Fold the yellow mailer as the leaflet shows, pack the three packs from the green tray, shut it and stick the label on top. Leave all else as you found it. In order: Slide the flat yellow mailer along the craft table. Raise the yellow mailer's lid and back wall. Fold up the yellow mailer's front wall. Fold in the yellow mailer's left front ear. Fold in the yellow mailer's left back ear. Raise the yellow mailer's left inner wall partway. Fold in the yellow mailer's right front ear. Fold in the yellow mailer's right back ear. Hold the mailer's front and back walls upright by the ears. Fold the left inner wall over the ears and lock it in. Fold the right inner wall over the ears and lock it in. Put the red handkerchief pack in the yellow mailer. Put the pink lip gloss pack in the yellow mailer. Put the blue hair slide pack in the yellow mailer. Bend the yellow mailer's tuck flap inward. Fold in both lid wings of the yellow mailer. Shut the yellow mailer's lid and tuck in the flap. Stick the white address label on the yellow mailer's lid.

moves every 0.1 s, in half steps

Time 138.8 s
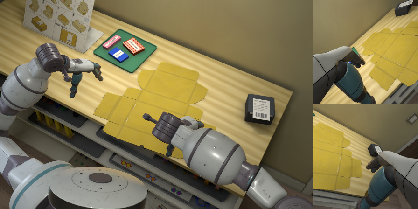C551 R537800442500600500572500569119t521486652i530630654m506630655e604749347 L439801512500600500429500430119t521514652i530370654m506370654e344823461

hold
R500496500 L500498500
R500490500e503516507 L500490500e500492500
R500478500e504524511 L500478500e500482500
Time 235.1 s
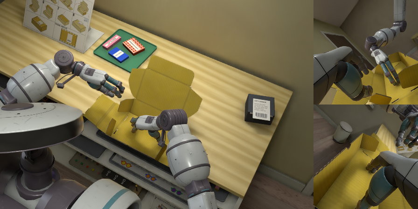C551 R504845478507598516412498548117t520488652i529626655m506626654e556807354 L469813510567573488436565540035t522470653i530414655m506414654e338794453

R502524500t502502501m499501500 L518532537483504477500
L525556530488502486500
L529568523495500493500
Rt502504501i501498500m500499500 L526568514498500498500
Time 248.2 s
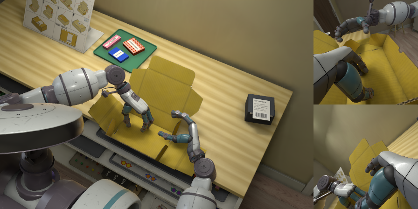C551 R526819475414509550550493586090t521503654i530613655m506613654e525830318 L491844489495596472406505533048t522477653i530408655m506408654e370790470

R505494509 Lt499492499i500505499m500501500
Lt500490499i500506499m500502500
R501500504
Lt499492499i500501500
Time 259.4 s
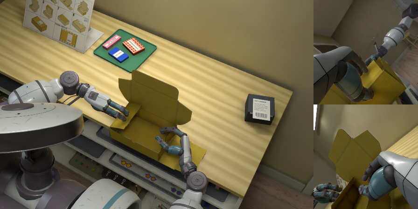C551 R518829467415510551549481585017t527543652i530579654m507582654e512834312 L474827489567574493440560553052t521479653i530406655m505406654e333797447

L509524483499468520500
L502532486503474517500i500499500
L502540490506484515500
L503532496504492511500t504500500
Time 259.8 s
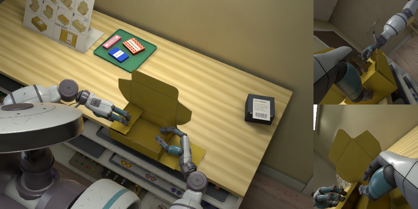C551 R518829467415510551549481585017t527543652i530579654m507582654e512834312 L474833487558581505426550544053t520479653i530404655m505406654e327793445

L502514500t503499500i501501499
Li501501499
Lt503500500i500502500
Lt502500500i500500501m500501500
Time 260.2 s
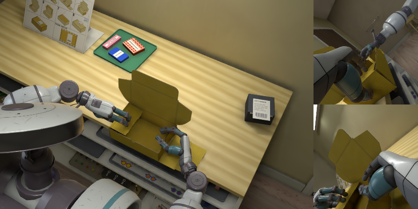C551 R518829467415510551549481585017t527543652i530579654m507582654e512834312 L474833487558582506425549544053t520478653i530404654m505406654e326792446

L502510500501500504500t501501500m500504500
L502514500503500507500i500499500
L502514502504500511500m500504500
L502512500506500513500m500504500e499478520
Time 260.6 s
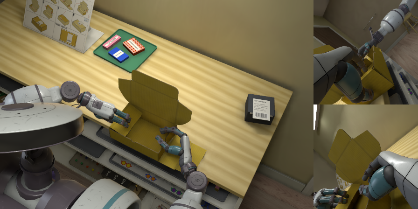C551 R518829467415510551549481585017t527543652i530579654m507582654e512834312 L474835487553584508423544545051t521479653i530404655m505411654e327791447

L504508503508498515500t501495500i500504500m500501500e498472526
L502508502509498518500t500494500
L502510502509500520500
L502508502511500520500t500495500i500505500m501503500
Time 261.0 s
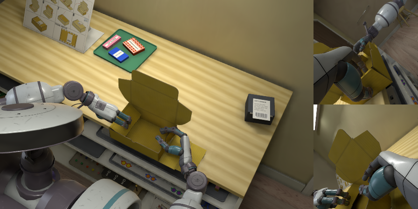C551 R518829467415510551549481585017t527543652i530579654m507582654e512834312 L473836487543589515418532548045t521474653i530406655m505411654e327786452

L502508500509500518500
L502508500509500518500t500497499i500505499
L502508500507502517500t500496499i500505499m500504499
L502506502509500518500m500503500
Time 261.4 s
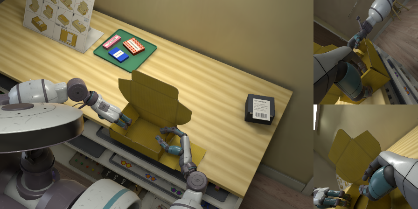C551 R518829467415510551549481585017t527543652i530579654m507582654e512834312 L473837487532592520415518550037t521470652i530410654m506414654e329783456

L500508502509500518500
L500508502510500516500i500503500
L500506502506500513500t501498500i500503500m500502500
L497506504504500511500i500503500
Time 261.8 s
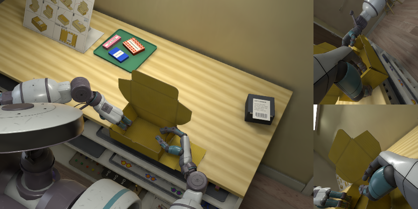C551 R518829467415510551549481585017t527543652i530579654m507582654e512834312 L473838487523594526414507550033t522468652i530413654m506416654e331782459

L495504505500500502500t500498500m500502500
Lt500498500i500503500
Lt500498500m500502500
Lt500498500i500504499m500503499
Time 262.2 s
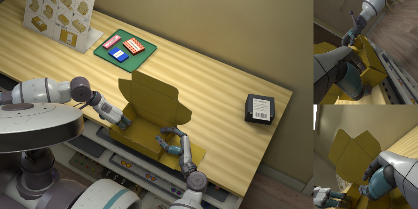C551 R518829467415510551549481585017t527543652i530579654m507582654e512834312 L472838488523594526414507550030t522466652i530413655m506417654e331782459

R502502502500500500500
Lt500499500m500503499
L500500502t500499500i500503500
hold
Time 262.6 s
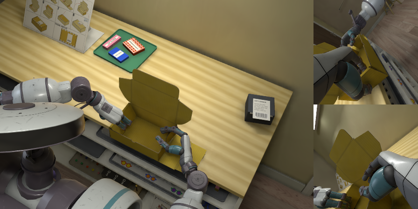C551 R518828467415511551549481585020t524540653i530579654m506582654e513833312 L472838488523594526414507550028t522465652i530415654m506418654e331782459

R498506500 Lt500498500i500504500m500503500
R498510500t497498500i500499500 Lt500496499i500505499
R497520495501500504500t497499500 L498498502499500496500t500495499i500506499m500504499
R495528493501500506500 L494498501497500491500t500494499i500506499m500505499
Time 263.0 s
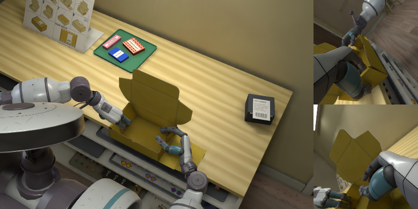C551 R518829467415509551549481585017t526543652i529578654m507582655e512834312 L472838488524594525414509550025t522463652i530417654m506419654e331782459

R495528495i500499500m499500500 L491500503494500487500t500493499i500506499
L493502505490500484500t501493498i500507498m500506498
Rt494493501i500501500 L493502507490500484500t501493498i500508498m500507498
L495502507492500487500t501492498
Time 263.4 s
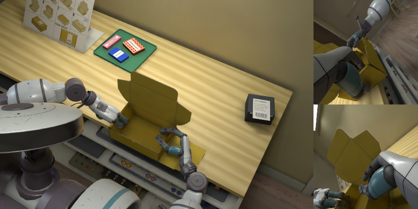C551 R518829466414509551549481585013t528546652i529578654m507582654e511834312 L471838488532592521415519549018t521459651i530420654m506421655e327782456

L497500506495500491500i500507499m500507498
Rm499501500 Lt502493499i500507498m500507497
Rt493491502 Lt502491499i500508498m500508497
Lt502490497i500509497m500509496
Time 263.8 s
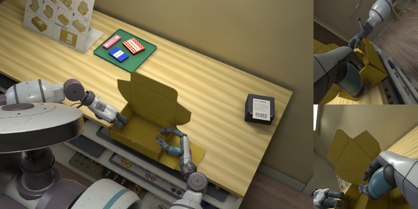C551 R518829466414510551549481585014t529545652i530579654m507582654e511834312 L470838488536592519416523549016t521458652i530421654m506422655e327782455

Lt502488497i499510497m500510496
Lt502488497i499511497m501511496
Lt503487497
Lt503486496i500512497
L499500504498498498500t503484495i500513496m500512495
L499500504496498489500t503483495i500514496m500513495
L499500504491500482500t503482494
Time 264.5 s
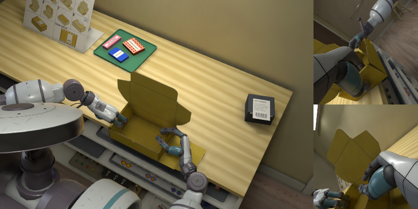C551 R518829466414510551549481585015t529545652i530579654m507582654e511834312 L470838488538591518416525549015t521458652i530422654m506422655e326783454

L499500504489500480500
L499500504491500482500t504480493i499514495m501514493
L502502502494500489500
Lt505479493i499515495m501515493
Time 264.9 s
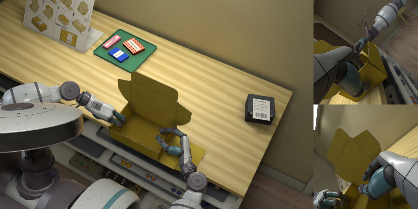C551 R518829466414510551549481585015t529545652i530579654m507582654e511834312 L470838488547587512420537547012t521456651i530424654m506423655e325786450

hold
Lt505478492i500513495
hold
Lt505477491m500513493
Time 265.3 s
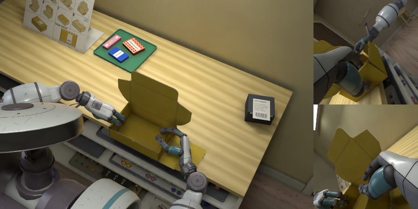C551 R518829467414510551549481585015t529545652i530579654m507582654e511834312 L470838489547587512420537547009t521456651i530428653m507426655e325786450

hold
Lt505476491i499511496
Lt505475490i499511496m500513494
L507502497500500500500
L507504495505500509500
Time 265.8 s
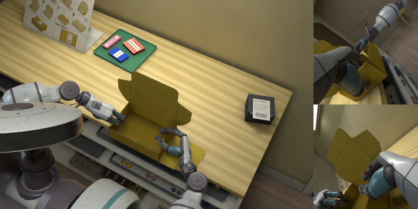C551 R518829466414510551549481585015t529545652i530579654m507582654e511834312 L470838489547587512420537547005t521454651i529430652m506427654e325786450

L509506495509500518500
L509506495511500522500
L509506495512498524500
L509506495512498524500
